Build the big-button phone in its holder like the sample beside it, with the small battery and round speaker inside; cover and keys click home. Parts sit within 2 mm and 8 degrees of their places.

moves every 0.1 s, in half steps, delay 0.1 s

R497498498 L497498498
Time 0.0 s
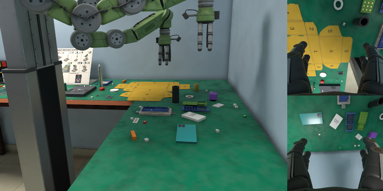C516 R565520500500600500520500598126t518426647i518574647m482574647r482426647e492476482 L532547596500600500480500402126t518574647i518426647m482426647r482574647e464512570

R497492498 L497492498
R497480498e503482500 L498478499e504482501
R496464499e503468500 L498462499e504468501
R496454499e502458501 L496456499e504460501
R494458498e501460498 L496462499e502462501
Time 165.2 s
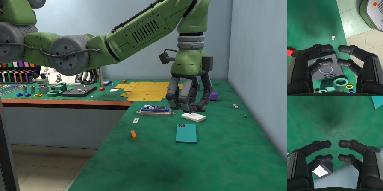C516 R532550388500600501569499573014t518485630i518515630m482514630r482486630e462515403 L419579599493600505450501413011t518513630i518487631m482487631r482513631e398524525

hold
hold
hold
hold
hold
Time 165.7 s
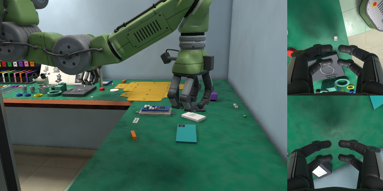C516 R532550390500600500569500573014t518485630i518515630m482514630r482486630e462515404 L419580600493600504450500413011t518513630i518487631m482487631r482513631e398524525

hold
hold
hold
L494522500t500501500i500499500m500499500r500501500
L491544501500498500500
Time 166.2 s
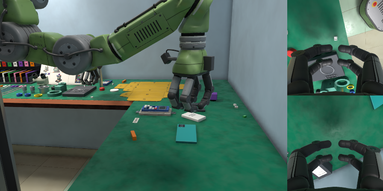C516 R532550390500600500569500573014t518485630i518515630m482514630r482486630e462515404 L420580601493600504450500413011t518513630i518487631m482487631r482513631e398524525

L491560501500496500500
L493562502502496501500
L493552502
L493538502500498500500
L496528500
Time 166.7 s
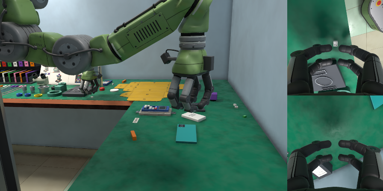C516 R532550390500600500569500573014t518485630i518515630m482514630r482486630e462515404 L418595601492600504453500412013t518514630i518486631m482486631r482514631e398528526

L498522499
L498512499
hold
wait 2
Lt500495500i500505500m500506500r500495500
hold
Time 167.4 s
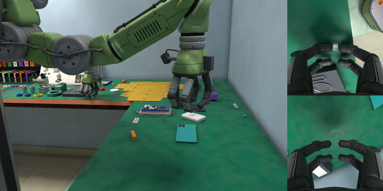C516 R532550390500600500569500573014t518485630i518515630m482514630r482486630e462515404 L417599601492600503453499412013t518514630i518486631m482486631r482514631e398530526

Lt500495500i500505499m500506499r500494499
Lt500501500i500501499m500506499r500494499
Lr500495500
Lt500499498i500504498m500502498r500498498
Lt500496498i500506497m500505497r500496497
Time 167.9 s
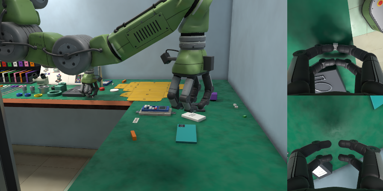C516 R532550390500600500569500573014t518485630i518515630m482514630r482486630e462515404 L417599601492600503453499412006t518511630i518490630m482494631r482507631e398530526

hold
L499496497
L499488497503500499500i500506497
L511476498503504499500
L534466500500508500500
L564462500500514500500
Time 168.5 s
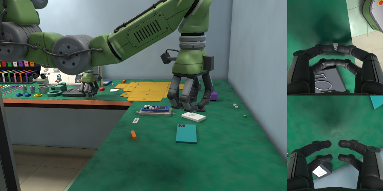C516 R532550390500600500569500573014t518485630i518515630m482514630r482486630e462515404 L418597601493600505452501412005t518511631i518490630m482495630r482507630e398529525

L592466498500522500500
L612470493500528500500
L616476486500530500500
L615478479500532500500
L612480474499532497500
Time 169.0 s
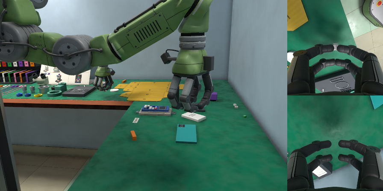C516 R532550390500600500569500573014t518485630i518515630m482514630r482486630e462515404 L443588600493600506436500424005t518511631i518490630m482495630r482507630e407525530

L611482465499534497500
L610486456501534498500
L606488446501536498500
L600490437498536499500
L594492431498536499500
